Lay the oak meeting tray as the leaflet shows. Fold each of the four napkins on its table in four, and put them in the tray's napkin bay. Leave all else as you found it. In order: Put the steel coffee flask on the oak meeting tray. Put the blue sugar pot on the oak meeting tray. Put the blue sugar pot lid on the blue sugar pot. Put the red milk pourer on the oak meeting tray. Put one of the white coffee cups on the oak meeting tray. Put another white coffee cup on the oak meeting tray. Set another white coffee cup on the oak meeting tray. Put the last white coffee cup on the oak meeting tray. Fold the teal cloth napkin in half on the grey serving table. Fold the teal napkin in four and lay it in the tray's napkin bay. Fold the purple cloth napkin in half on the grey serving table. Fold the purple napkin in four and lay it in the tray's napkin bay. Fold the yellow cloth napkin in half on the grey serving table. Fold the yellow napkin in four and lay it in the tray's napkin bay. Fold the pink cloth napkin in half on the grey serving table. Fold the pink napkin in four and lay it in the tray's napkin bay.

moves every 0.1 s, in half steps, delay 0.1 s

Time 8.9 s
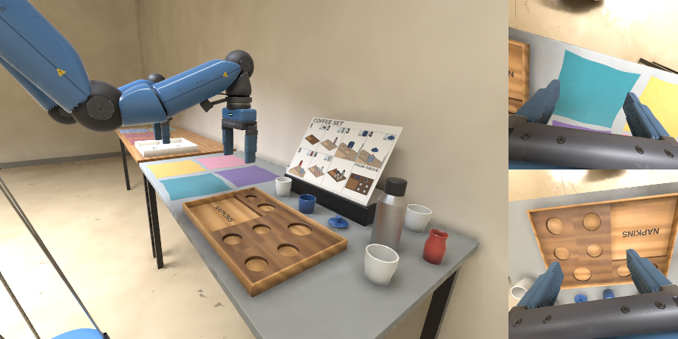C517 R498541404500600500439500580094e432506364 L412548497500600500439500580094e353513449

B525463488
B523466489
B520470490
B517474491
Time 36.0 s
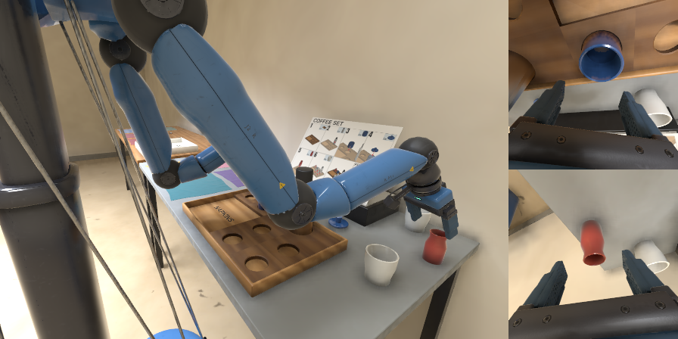C517 R622580386547587515469500595082e521548352 L527583458536593503489501599080e437561433

L555494500499534496500
L555494500499534496493
L555492500501532496500
L553492501501532496496
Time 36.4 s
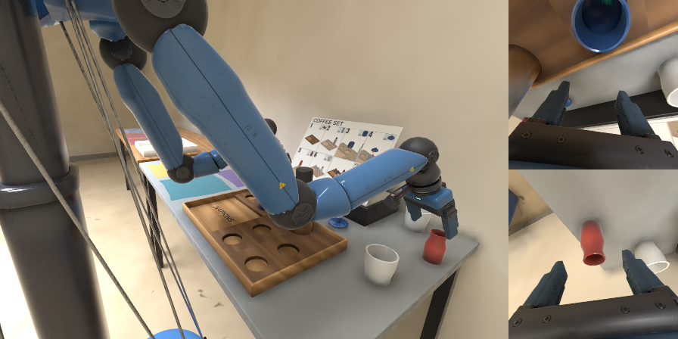C517 R622580386547587515469500595082e521548352 L538582458538592494512501599067e445558437

L554496497499534496500
L555500490499534494496
L557506482499534494500
L557510471499534496496
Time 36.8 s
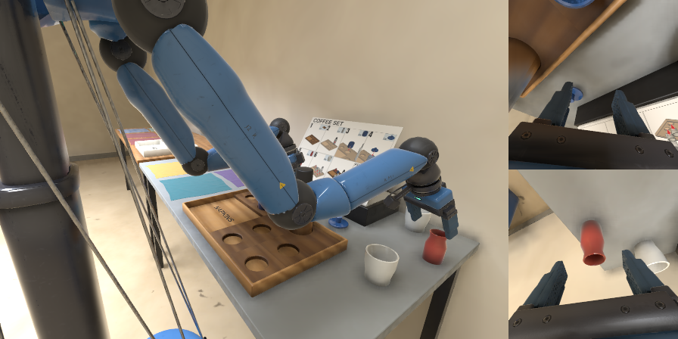C517 R622580386547587515469500595082e521548352 L551582456538591483541500591059e459551441

L557518461497532497500
L559524451497532497497
L557528443499532496500
L555530441499532496500
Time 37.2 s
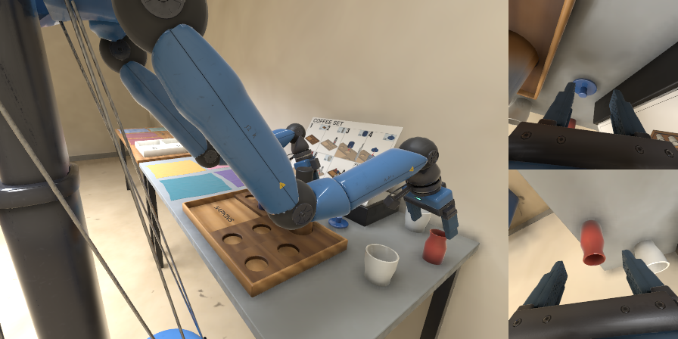C517 R622580386547587515469500595082e521548352 L565586447534590472563501578052e470543441

L548528449497528497500
L540522459497522497500
L528516469500516498500
L518510480500510498497
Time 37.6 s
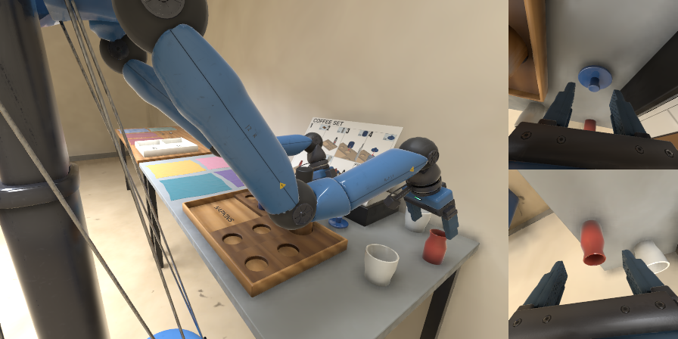C517 R622580386547587515469500595082e521548352 L575592436530589464577500564052e480533440

L508504490
hold
L500498500500500500500
hold
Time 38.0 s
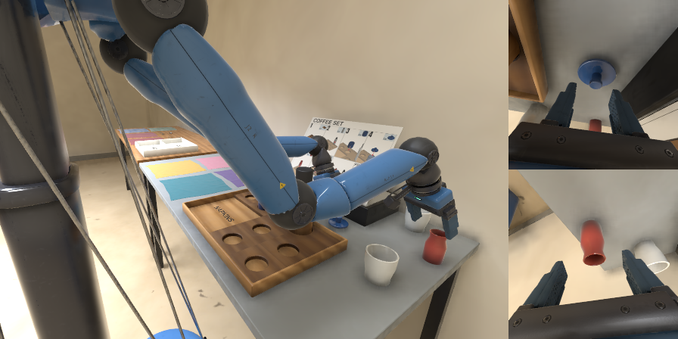C517 R622580386547587515469500595082e521548352 L576593435529588463579500562049e482532440

hold
hold
L503506495
L507512492
